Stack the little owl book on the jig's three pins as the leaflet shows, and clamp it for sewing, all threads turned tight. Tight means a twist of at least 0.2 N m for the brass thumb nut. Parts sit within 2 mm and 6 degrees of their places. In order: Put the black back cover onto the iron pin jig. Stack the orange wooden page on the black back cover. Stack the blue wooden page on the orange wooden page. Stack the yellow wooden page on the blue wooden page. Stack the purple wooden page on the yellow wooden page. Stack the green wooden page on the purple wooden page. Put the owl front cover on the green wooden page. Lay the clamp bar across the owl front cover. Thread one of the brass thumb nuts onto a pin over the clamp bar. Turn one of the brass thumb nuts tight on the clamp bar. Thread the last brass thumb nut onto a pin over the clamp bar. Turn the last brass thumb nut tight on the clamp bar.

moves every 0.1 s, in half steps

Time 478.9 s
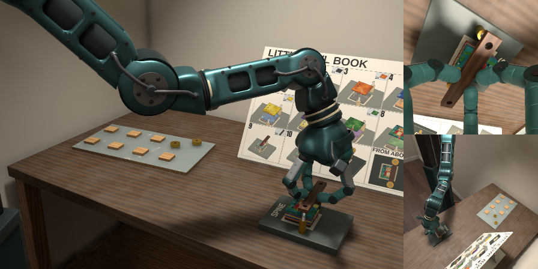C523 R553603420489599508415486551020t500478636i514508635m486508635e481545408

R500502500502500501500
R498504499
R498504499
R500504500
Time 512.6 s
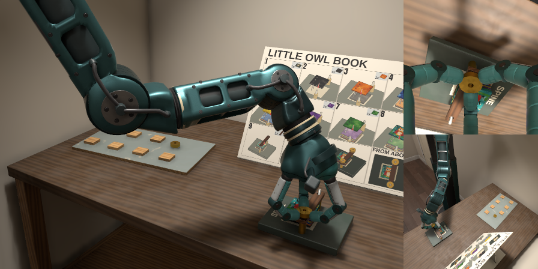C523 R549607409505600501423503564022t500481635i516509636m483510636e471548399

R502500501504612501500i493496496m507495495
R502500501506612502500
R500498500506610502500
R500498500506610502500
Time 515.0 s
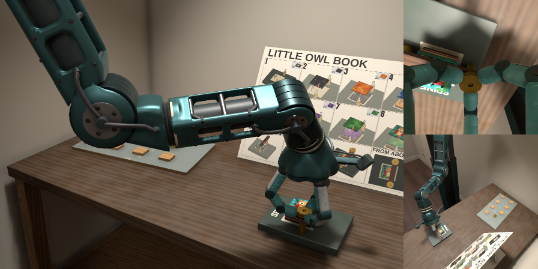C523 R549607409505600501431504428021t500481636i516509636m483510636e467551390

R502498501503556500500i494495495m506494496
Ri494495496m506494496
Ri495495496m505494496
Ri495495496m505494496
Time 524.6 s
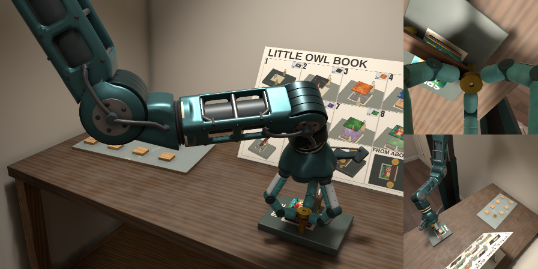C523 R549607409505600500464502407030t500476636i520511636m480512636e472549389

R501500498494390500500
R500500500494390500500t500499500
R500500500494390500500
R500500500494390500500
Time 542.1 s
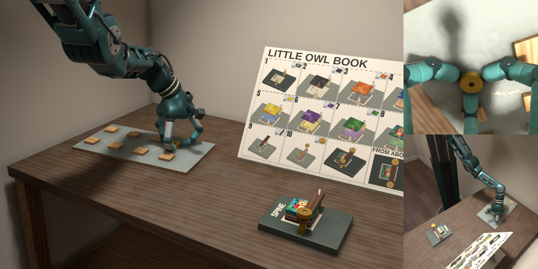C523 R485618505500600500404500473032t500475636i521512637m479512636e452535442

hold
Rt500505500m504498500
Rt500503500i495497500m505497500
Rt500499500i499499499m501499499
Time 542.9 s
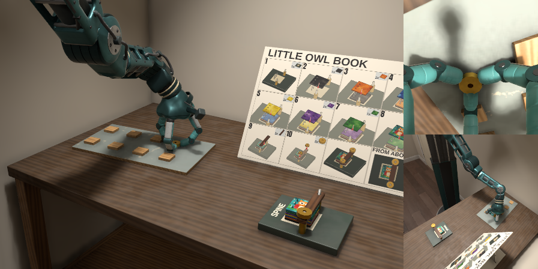C523 R485618505500600500404500473022t500480635i516509636m483510636e452535442

hold
R500496500
R500486500e500486500
R500476500e500474500
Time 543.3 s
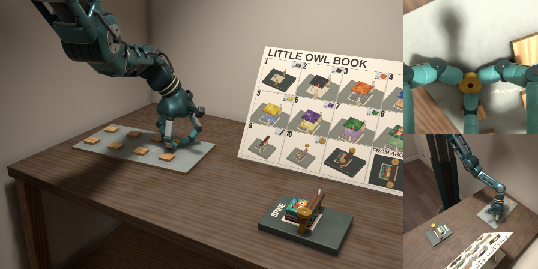C523 R485616505500600500404500473022t500480635i516509636m483510636e452534442

R500476500e500474500
hold
hold
hold
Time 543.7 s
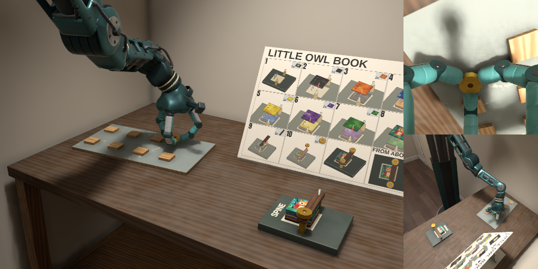C523 R485614505500600500404500473022t500480635i516509636m483510636e452531442

hold
R501488498
R503474497
R508460488500496500500i496497497
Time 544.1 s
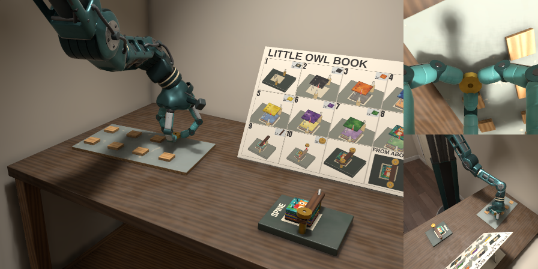C523 R486610505500600500404500473022t500480635i516509636m483510636e452532440

R513452479500494500500i496497497m504497497
R520446467500490500500i496497497m504497497
R528444458500488500500m504496497
R539456441500484500500m504496497
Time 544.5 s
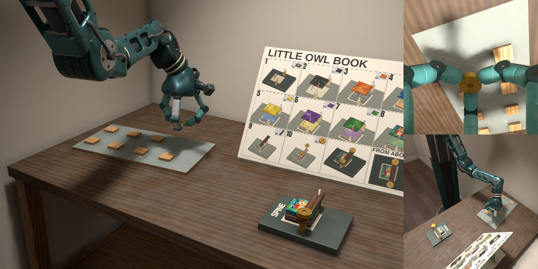C523 R490599498500600500406500466022t500480635i516509636m483510636e451539431

R546468426500480500500m504496497
R552486413499476502500m504496497
R554496411499476502500m504496497
R547504419500480500500m504496497
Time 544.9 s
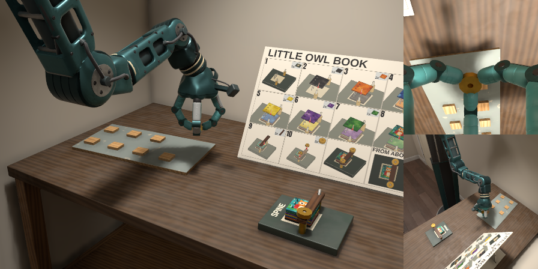C523 R501597480500600500413500451022t500480635i516509636m483510636e453546416

R538504432500484500500m504496497
R528500450500488500500m504496497
R519496466498490499500i496497497m504496497
R509496484i496497497m504496497
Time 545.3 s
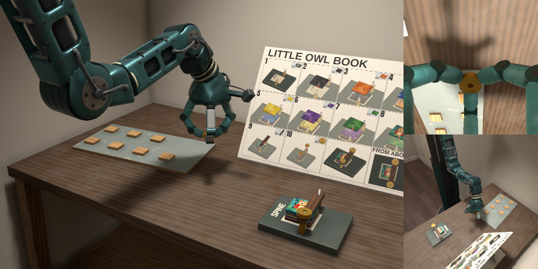C523 R507597471500600500417500444022t500480635i516509636m483510636e453548409

Rm504496497
R500500500m504496497
Ri496497498m504496497
Ri496497498m504496497
Ri497497498m504496497
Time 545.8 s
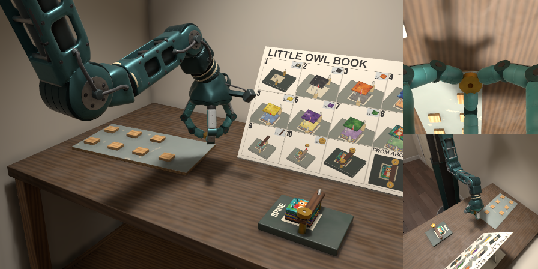C523 R507597470500600500417500444022t500480635i516509636m483510636e453548408

Ri496497497m504496497
Ri496496497m504496497
Ri496496497m504496497
Ri496497497m504496497
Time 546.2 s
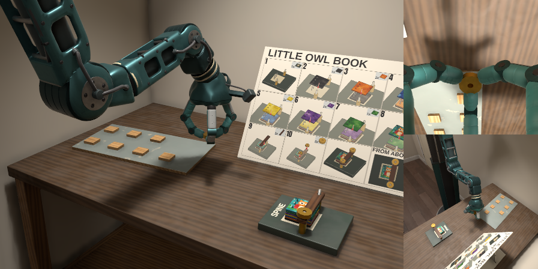C523 R507597470500600500417500444022t500480635i516509636m483510636e453548408

Ri497497497m504496497
Ri497497498m504496498
Ri497497498m504496498 B497500503
Ri496496498m504496497 B487500514
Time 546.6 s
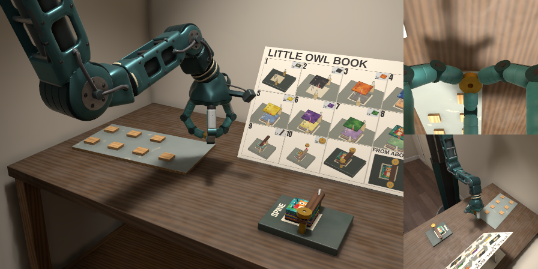C523 R507597470500600500417500444022t500480635i516509636m483510636e452548408

R497498500i496496498m504496497 B472499529
Ri496496498m504496497 B458498544
R487492494i497496497m504496497 B447497554
Ri497496497m504496497 B440497561
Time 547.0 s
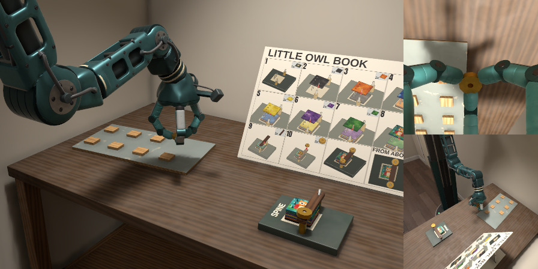C523 R484597469500600499424499435022t500480635i516509636m483510636e438548401

Ri497496497m504496497 B437497564
Ri497496498m504496497 B439497562
R504502501502500501500i497496498m504496497 B445497557
Ri497496498m504496497 B455498547
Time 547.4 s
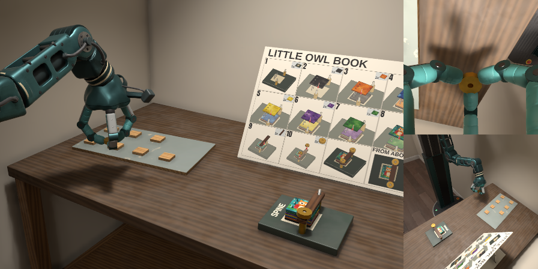C523 R448596459500600500437500422022t500480635i516509636m483510636e415548384

R503502503i497496497m504496497 B468499533
R506502505i497496497m504496497 B483499517
R509504505i497496498m504496497 B495500503
Ri497496498m504496497 B500500491
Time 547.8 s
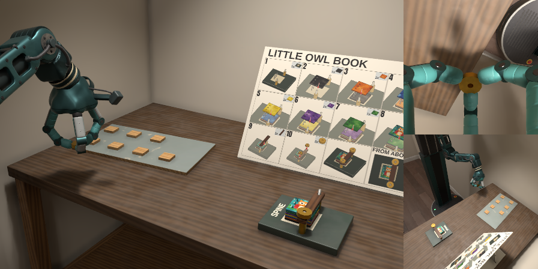C523 R436596454500600501442501418022t500480635i516509636m483510636e408548377

Ri497496498m504496497 B501500482
R500500500i497496498m503496498 B500500474
Ri497496498m503496498 B500500467
R498496496i497496498m503496497 B499500460
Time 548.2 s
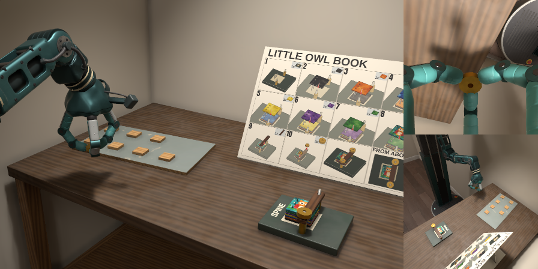C523 R446597451500600500437500423022t500480635i516509636m483510636e411548376

Ri497496498m504496497 B499500452
Ri497496498m504496497 B499500445
R503502500i497496498m503496498 B499500439
Ri497496498m503496498 B499500433
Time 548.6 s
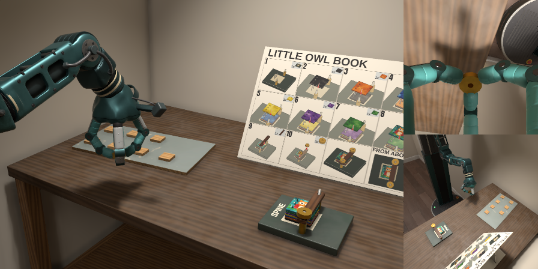C523 R463597441500600500426500433022t500480635i516509636m483510636e418548372

Ri497496498m503496498 B499500428
Ri497496497m503495497 B499500423
Ri497496497m503495497 B499500420
Ri497496497m503495497 B499500417
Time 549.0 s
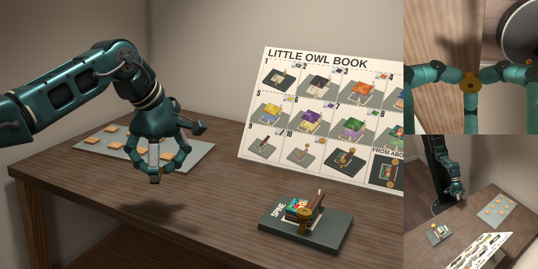C523 R484597423500600500413500451022t500480635i516509636m483510636e425548365

R502500501i497496498m503495498 B499500415
Ri497496498m503495497 B499500414
Ri497496498m503495497 B499500413
Ri497496498m503495497 B499500413
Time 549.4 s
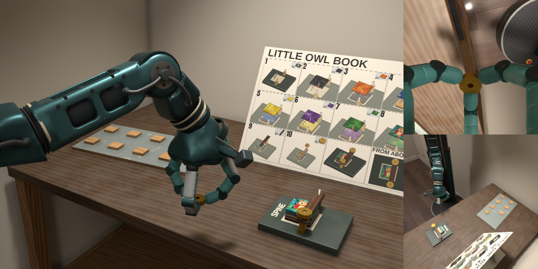C523 R503597397500600500403500474022t500480635i516509636m483510636e432548356

Ri497496498m503495498 B499500413
Ri497496498m503495498 B499500415
Ri497496498m503495498 B499500418
Ri497496498m503495497 B499500422
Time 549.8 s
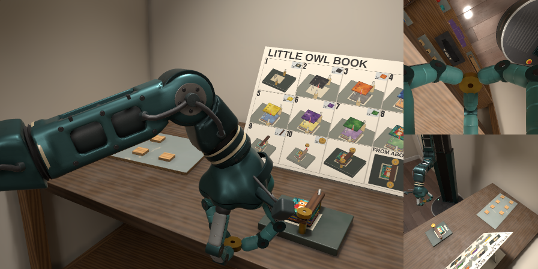C523 R515597368500600500400500498022t500480635i516509636m483510636e436548345

Ri497496498m503495497 B499500426
Ri497496498m503495497 B499500431
Ri497496498m503495498 B499500437
Ri497496498m503495498 B499500443
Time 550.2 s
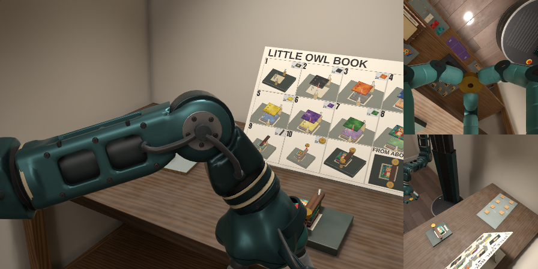C523 R519597342500600500402500518022t500480635i516509636m483510636e437548336

Ri497496498m503495498 B499500450
Ri497496498m503495497 B499500456
Ri497496498m503495497 B500500464
R499500502t500503499i497496498m503495497 B500500472
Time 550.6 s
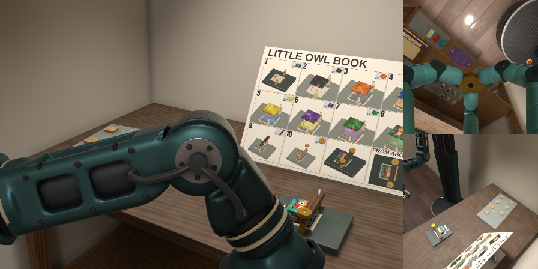C523 R518597325500600500405500531022t500480635i516509636m483510636e436548330

R500500503i497496498m503495498 B500500480
Ri497496498m503495498 B499500488
Ri497496497m503495497 B501500498
Ri497496497m503495497 B506500509
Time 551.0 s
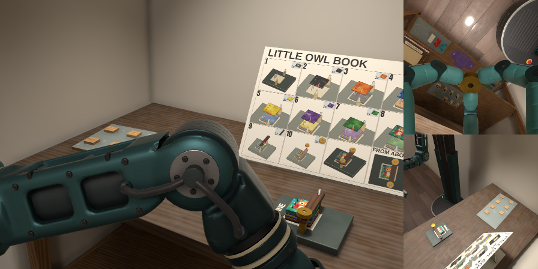C523 R518597320500600500406500535022t500481636i516509636m483510636e436548328

Ri497496497m503495497 B513500521
R504502501i497496497m503495497 B521500533
R506502502i497496498m503495498 B529501544
Ri497496498m503495497 B537502555
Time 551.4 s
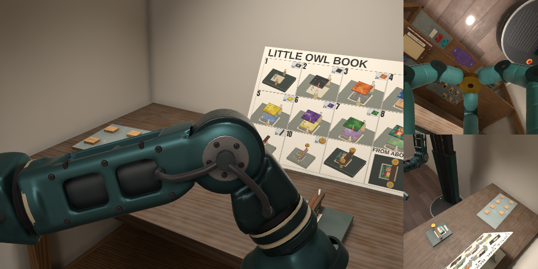C523 R524596327500600500404500529022t500481636i516509636m483510636e444548331

R503502503i497496498m503495497 B543502564
Ri497496498m503495497 B547503570
Ri497496498m503495498 B551503576
R500500503i497496498m503495498 B553504580
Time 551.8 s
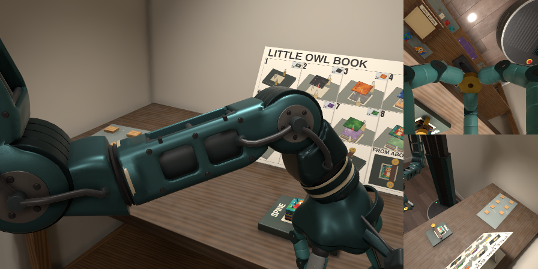C523 R541597351500600500401500510022t500481636i516509636m483510636e462548339

Ri497496498m503495498 B555504582
Ri497496498m503495497 B555504583
Ri497496498m503495497 B555504580
R500500503i497496498m503495497 B552504578
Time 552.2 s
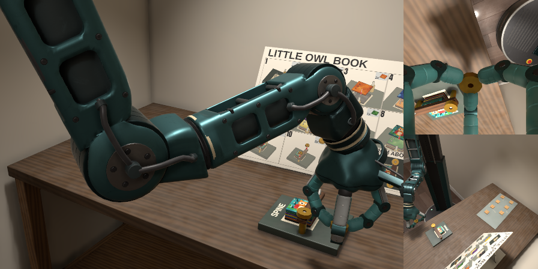C523 R557597388500600500401500484022t500481636i516509636m483510636e482548354

Ri497496497m503495497 B549504572
Ri497496497m503495497 B545503565
Ri497496497m503495497 B539502555
R500498497i497496498m503495497 B532502546
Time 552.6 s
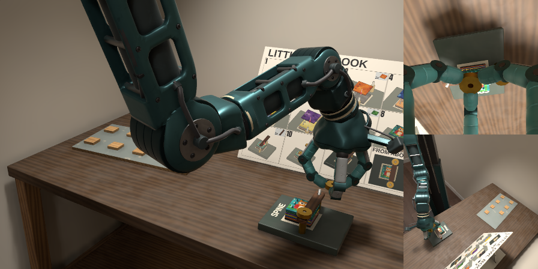C523 R562597414500600500406500467022t500481636i516509636m483510636e495548369

R498498496i497496498m503495497 B525502537
Ri498496498m503495497 B517501525
Ri497496498m503495498 B509501511
R498496496i497496498m503495498
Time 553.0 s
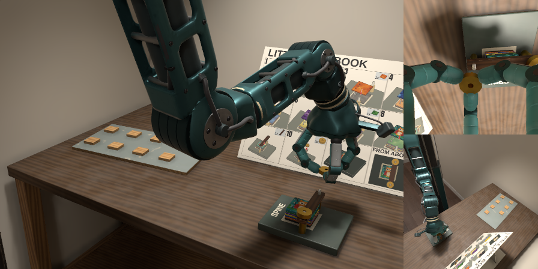C523 R563597429500600500409500458022t500481636i516509636m483510636e499548376

Ri497496498m503495498
Ri497496498m503495497
Ri497496498m503495497
Ri497496498m503495497
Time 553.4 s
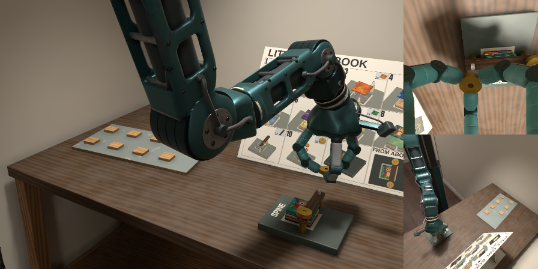C523 R563596429500600500409500458022t500481636i516509636m483510636e500548376

Ri497496498m503495498
Ri497496498m503495498
Ri497496498m503495498
Ri497496497m503495497
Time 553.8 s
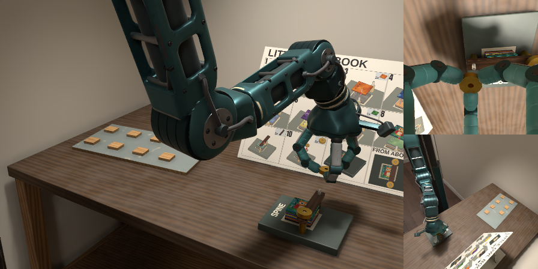C523 R563597429500600500409500458022t500481636i516509636m483510636e499548376

Ri497496497m503495497
R499502502i497496498m503495497 B500500500
R496512505500498500500i498496498m503495497
R495520506i498496498m503495497
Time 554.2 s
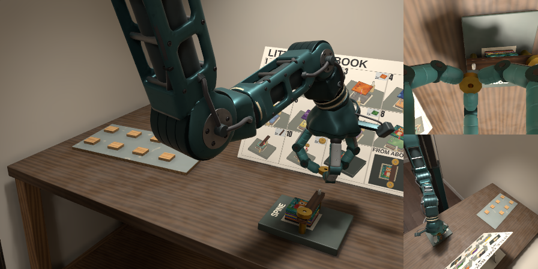C523 R562597429500600500409500458022t500481636i516509636m483510636e499548376

R496514505500498500500i498496498m503495498
R499504502i497496498m503495498
Ri497496498m503495498
Ri497496498m503495497
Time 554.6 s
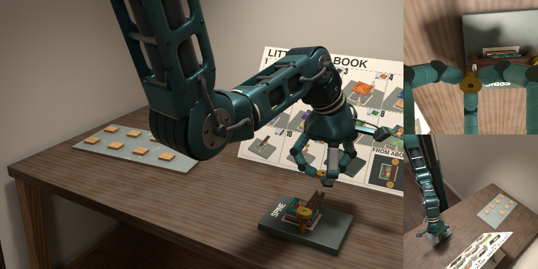C523 R562599430500600500410500457022t500481636i516509636m483510636e499548376

Ri497496498m503495497
R497500495499500502500i498496498m503495497
R495500490497500503500i497496498m503495498
Ri497496498m503495498
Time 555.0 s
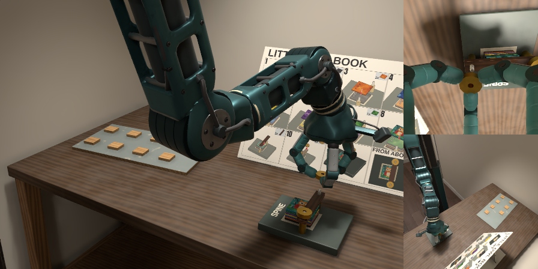C523 R561599429499600499410499457022t500481636i516509636m483510636e499549376

Ri497496498m503495498
R500500500i497496498m503495497
Ri498496498m503495497
Ri498496498m503495497
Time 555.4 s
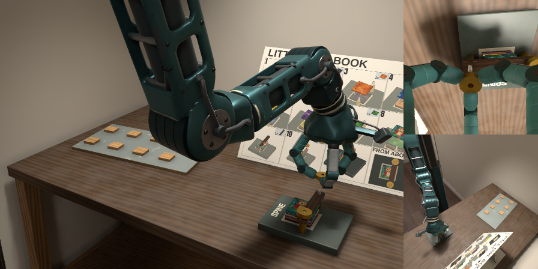C523 R561599428499600499410498457022t500481636i516509636m483510636e499549376

R499504502i497496498m503495498
R499508502i497496498m503495498
R500512500t500503498i497496498m503495498
R500512500i497496498m503495497
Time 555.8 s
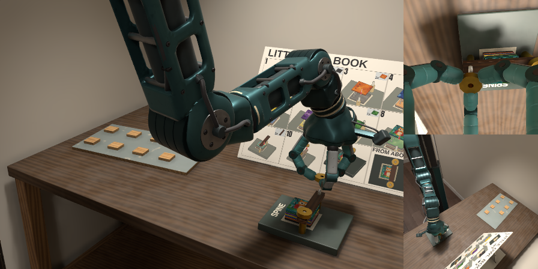C523 R561601429499600499410498457022t500481636i516509636m483510636e499549376

R498510499i498496498m503495497
R500510500i497496497m503495497
R500510500i497496498m503495498
R500510500i497496498m503495498
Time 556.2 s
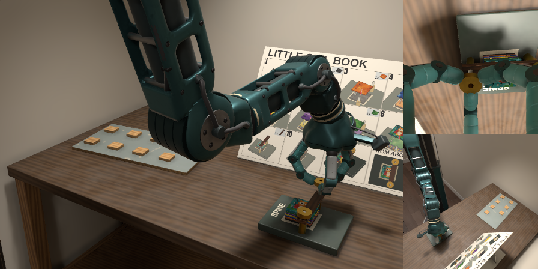C523 R561603429499600499410498457021t500481635i516509636m483510636e499549376

R500506500i498496498m503495498
R500504500t500502499i497496498m504495497
R500502500i497496498m504495497
R500504500i497496498m504495497
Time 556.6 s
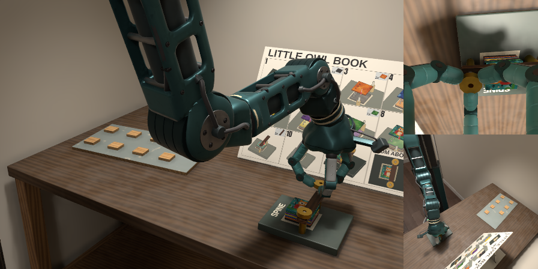C523 R561604429499600499410498457022t500481635i516509636m483510636e499549376

R500504500i497496498m503495497
R500504500i497496498m503495497
R500504500i497496498m503495497
R500506500i497496497m503495497
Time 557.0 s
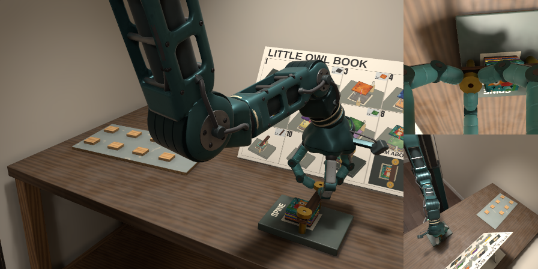C523 R561605429499600499410498457022t500481635i516509636m483510636e499549376

R500506500i497495497m503495497
R500506500i497495498m503495498
Ri498496498m503495498
Ri498496498m503495498
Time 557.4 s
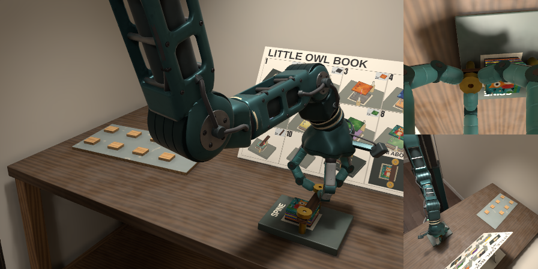C523 R561606429499600499410498457022t500481635i516509636m483510636e499549376

Ri497496498m503495497
Ri497496498m504495497
R500500500498504499500t500503498i496495497m505494496
R500500500498518499500t500504498i495494496m506494496
R500500500500538500500i495494496m506494496
R500500500500570500500i495494496m506494496
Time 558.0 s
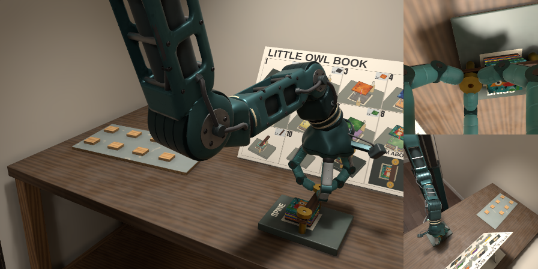C523 R561607429499600499405499469021t500481635i516509636m483510636e499548377

R500500500497596500500i495494496m506494495
R500500500497610500500i495494496m506494495
R502500501498612499500i495494496m506493495
R502500501497612497500i495494496m506494496
